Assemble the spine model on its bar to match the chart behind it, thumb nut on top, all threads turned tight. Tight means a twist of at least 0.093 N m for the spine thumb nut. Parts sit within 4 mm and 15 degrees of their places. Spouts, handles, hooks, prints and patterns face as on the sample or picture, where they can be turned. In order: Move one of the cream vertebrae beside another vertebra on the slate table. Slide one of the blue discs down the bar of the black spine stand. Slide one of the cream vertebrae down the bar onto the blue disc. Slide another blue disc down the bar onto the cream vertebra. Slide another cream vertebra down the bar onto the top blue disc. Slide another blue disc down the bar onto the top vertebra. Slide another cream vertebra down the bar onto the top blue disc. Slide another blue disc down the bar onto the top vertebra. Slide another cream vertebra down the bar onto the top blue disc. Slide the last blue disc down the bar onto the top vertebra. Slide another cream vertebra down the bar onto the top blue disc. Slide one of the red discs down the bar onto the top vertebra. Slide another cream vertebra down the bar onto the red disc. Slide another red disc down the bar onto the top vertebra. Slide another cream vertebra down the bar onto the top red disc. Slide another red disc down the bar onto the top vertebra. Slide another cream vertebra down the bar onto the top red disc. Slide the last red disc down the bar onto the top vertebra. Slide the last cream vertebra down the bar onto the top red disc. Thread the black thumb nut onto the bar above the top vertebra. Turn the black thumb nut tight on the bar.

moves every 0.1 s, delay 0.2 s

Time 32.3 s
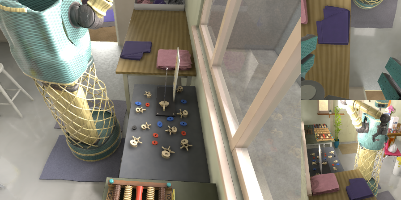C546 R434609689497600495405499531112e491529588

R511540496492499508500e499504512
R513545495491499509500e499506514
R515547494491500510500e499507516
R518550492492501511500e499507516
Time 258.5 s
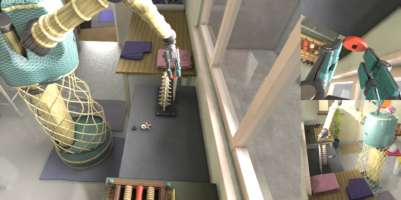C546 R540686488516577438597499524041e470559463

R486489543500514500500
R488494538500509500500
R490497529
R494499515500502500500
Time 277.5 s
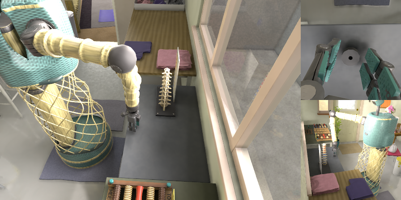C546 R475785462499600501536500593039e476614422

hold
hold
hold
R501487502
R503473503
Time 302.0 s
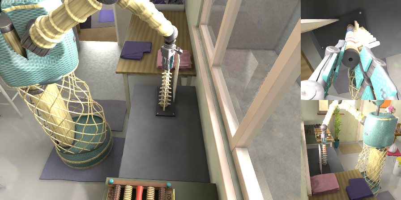C546 R532690514500600501430501428028e465555450

R499499501500553500500e494482537
R499499501500552501500
R499499502499552501500
R499499501499544500500e495492527
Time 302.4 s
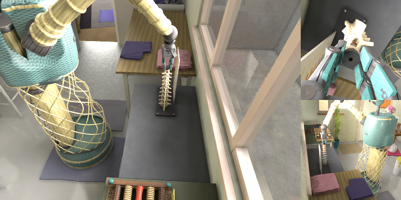C546 R532690514500600501400500500028e462547464

R499499501499532500500e497496512
R499499501500518500500
hold
hold
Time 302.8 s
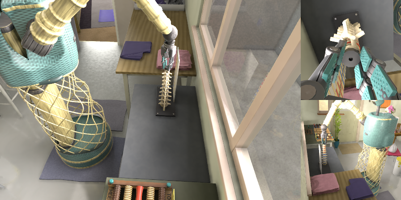C546 R532690514500600501416499555028e460544475

R499499501500500500518
hold
hold
hold
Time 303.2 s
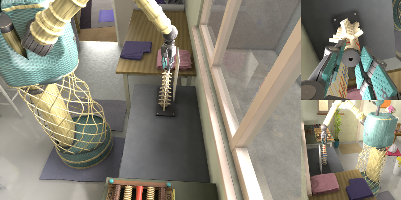C546 R531690514500600501418499557038e460543476

R500501500500499500500
R500500500500493500500
R500500500500484500500
R500500499500470500500
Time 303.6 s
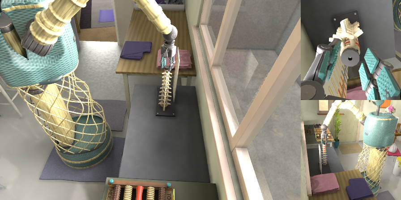C546 R531690514500600501417499555046e460543475

R500500500500456500500
R501500499500449500500
R501500500500447500500
R500500501500447500500e506518467
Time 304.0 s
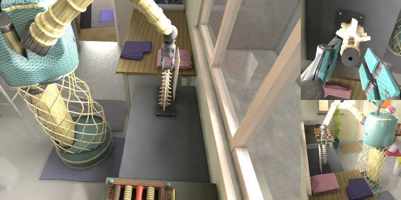C546 R531690514500600501401500517046e462547466

R500499501501447500500
R500500501501447500500
R500500500500448499500e504519474
R500500500500448499500
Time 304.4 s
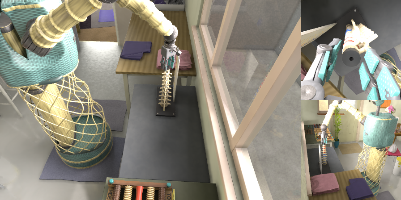C546 R532690514499600501419500441046e465555451

R499500501500448500500
R500499501500447500500
R500500501501447500500e504518482
R500500501501448500500
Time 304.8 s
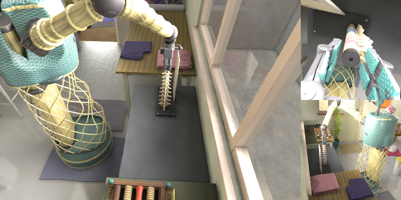C546 R532690515500600501495501400046e467564440

R499500501500447500500
R499500502500447500500
R499500501500447500500
R499500500500448500500
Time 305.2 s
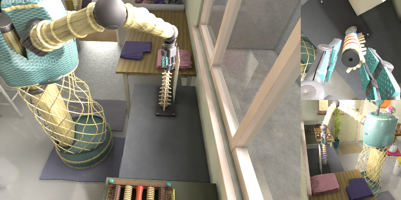C546 R532689515500600501568501426046e468571433

R499500500500447500500
R499500501501447500500
R499500501501447500500
R499500501500447500500
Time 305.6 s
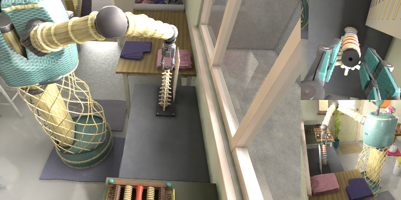C546 R532689515500600501600500496046e469579427

R499500500500447500500
R500500500500447500500
R500500501500447499500
R499499500500447500500
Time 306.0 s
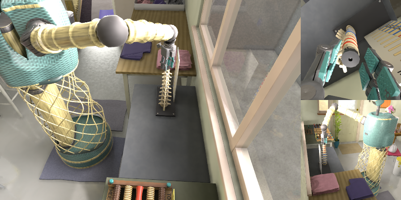C546 R531689515499600501573500568046e469585423

R499499500500448500500
R499500500501456500500
R500500500501468500500
R500500500500482500500
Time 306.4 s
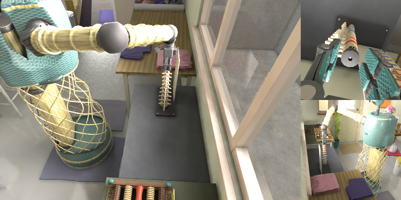C546 R531689515500600501513499599046e470590420

hold
hold
R499500501500500500481
hold
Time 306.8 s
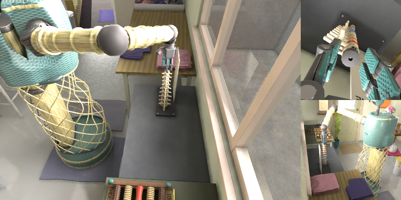C546 R531689515500600501481499598046e470592419

hold
hold
R500500501500501500500
R500500501500507500500
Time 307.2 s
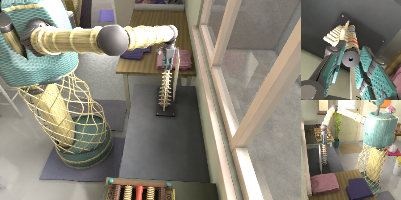C546 R531689514500600501481499598028e470592419

R500500501500516500500
R500500502500530500500
R500500502500544500500
R500500502500551500500
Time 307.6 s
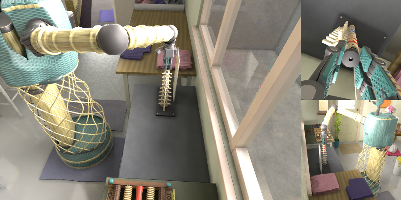C546 R531689514500600501498499600028e470591420

R500500502500553500500
R500500502500554500500
R500500502499553500500
R501500502500553501500
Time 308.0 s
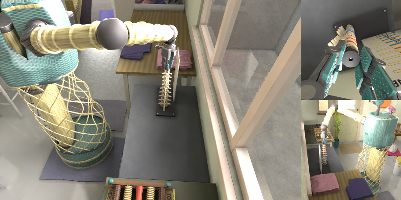C546 R531690515500600501567499574028e469587422

R501500501500553501500
R501500501500553500500e498484511
R501500501500553500500
R501500501499553500500
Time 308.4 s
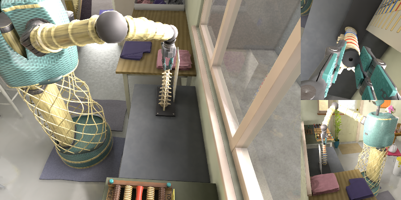C546 R532690515499600501600500504028e469582425

R501500501499553500500
R501499501500553500500
R500499501500553500500
R500499501500553500500
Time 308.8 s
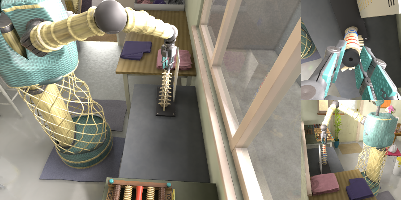C546 R532690515500600501579501439028e468575430

R500499501500553500500e497479519
R500499501500553500500
R500499501499552500500
R500499501499552500500
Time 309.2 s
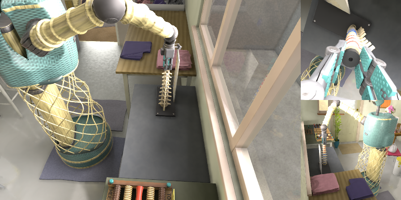C546 R532690514500600501502501400028e467567437

R500499500500553500500
R499499501500553500500e495479528
R499499501499553500500
R499499501499553500500
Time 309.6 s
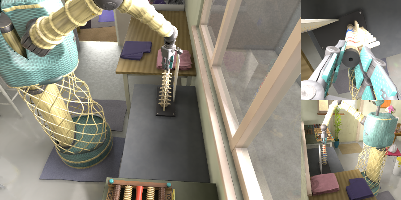C546 R532690514500600502430501428028e466559446

R499499501500553500500
R499499501500553501500e494482536
R499499501500552501500
R499499501499543500500
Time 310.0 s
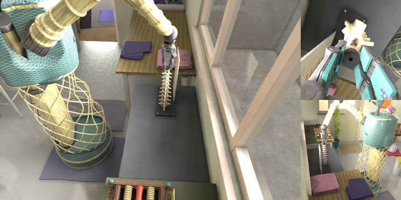C546 R532690514500600501401500490028e463550459

R499499501499531500500
R499499501499518500500
hold
R499499501500501500500
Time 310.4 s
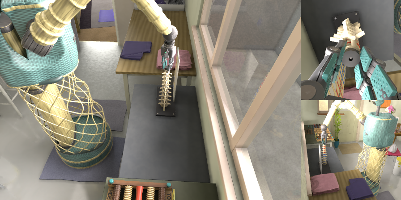C546 R532690514500600501416499554028e461545472

hold
R499499501500499500518
hold
hold
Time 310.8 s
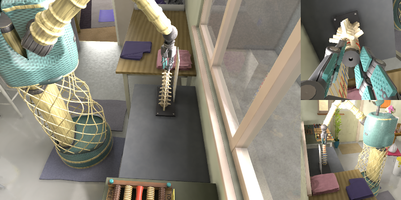C546 R532690514500600501418500557028e461544473

R500500500
hold
R500500500500494500500
R500500500500484500500
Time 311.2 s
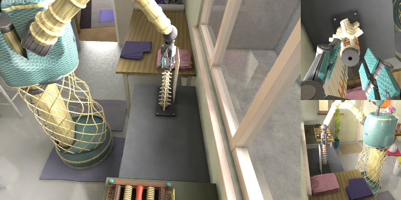C546 R531690514500600501417499556046e460544473

R500500500500469500500
R500500499500456500500
R501500499500449500500
R500500500500446500500
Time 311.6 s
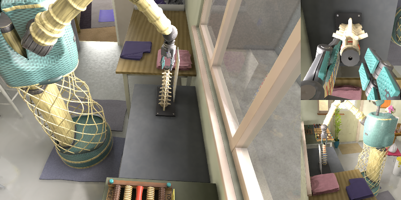C546 R531690515500600501403500526046e462546468

R500500501500446500500e506518468
R500500501500447500500
R500500501501447500500
R500500500501447500500
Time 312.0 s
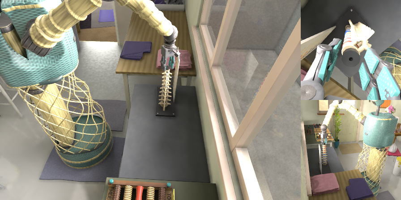C546 R532690514500600501414500448046e464554453

R500500500501446500500
R500500501500447500500e503518480
R500500501500456499500
R499499502500468500500
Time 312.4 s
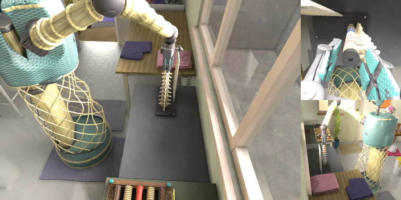C546 R532690514499600501478501403046e467563441

R499500501500482500500
R500500500
hold
R500499501500500500481
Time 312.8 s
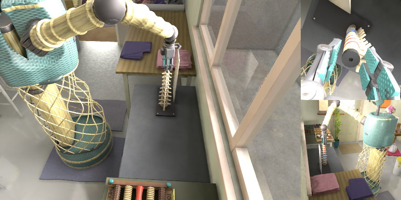C546 R532690514500600501519501402046e468568436

hold
hold
hold
hold
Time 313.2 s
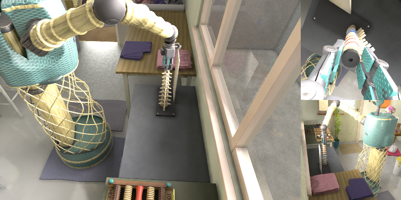C546 R532690515500600501519501402029e468568436

R499500500500507500500
R499500500500517500500
R499500500500530500500
R499500500500543500500
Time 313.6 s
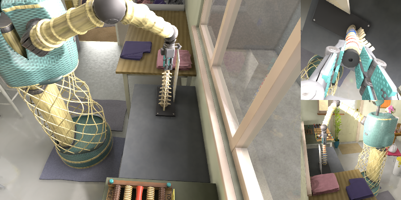C546 R532690514500600501511501401029e467568436

R499500501500551500500
R499500501500553500500e496479525
R499500501500553501500
R498500501500553501500
